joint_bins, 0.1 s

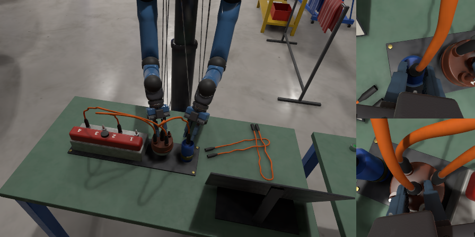R joints -6 18 96 7 -82 -11, 645 -131 141, 50 17 -85, 31 -95 0, 26. L joints -18 28 82 8 -77 -13, 675 -7 156, 47 -30 -83, -52 -85 1, 27. Torso joints 787. Base. Camera 1365 -100 930, -72 4 -70, 2 100 3

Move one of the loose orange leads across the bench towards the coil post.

128 127 133 128 124 128 70 128 126 134 128 123 128 72 128 128 128 128
